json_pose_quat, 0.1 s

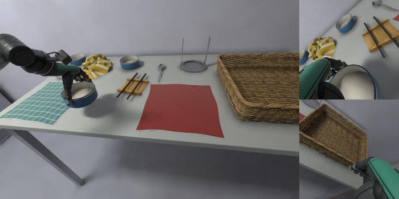R 391 -378 242, 0 0 -100, 100 1 0, 96, tips 15 -12 123, 21 106 124, 4 106 125, -13 107 122, -28 104 102. L 487 438 95, 0 1 -100, -98 -18 0, 96, tips 14 21 119, 22 -112 122, 4 -110 125, -13 -105 122, -28 -101 104. Base. Head 20 26. Camera 201 32 370, 70 31 -64, 33 -94 -9
{"right": {"position": [0.391, -0.378, 0.242], "rotation": [0.001, -0.704, -0.710, 0.000], "gripper": 0.096, "thumb": [0.015, -0.012, 0.123], "index": [0.021, 0.106, 0.124], "middle": [0.004, 0.106, 0.125], "ring": [-0.013, 0.107, 0.122], "little": [-0.028, 0.104, 0.102]}, "left": {"position": [0.487, 0.438, 0.095], "rotation": [0.004, -0.767, 0.641, 0.006], "gripper": 0.096, "thumb": [0.014, 0.021, 0.119], "index": [0.022, -0.112, 0.122], "middle": [0.004, -0.110, 0.125], "ring": [-0.013, -0.105, 0.122], "little": [-0.028, -0.101, 0.104]}, "base": [0.000, 0.000, 0.000], "head": [0.349, 0.452]}

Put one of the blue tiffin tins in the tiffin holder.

{"left": {"position": [0.491, 0.419, 0.123], "rotation": [0.003, -0.767, 0.642, 0.006], "thumb": [0.011, 0.008, 0.122], "index": [0.020, -0.091, 0.128], "middle": [0.005, -0.095, 0.127], "ring": [-0.012, -0.100, 0.123]}, "head": [0.349, 0.454]}
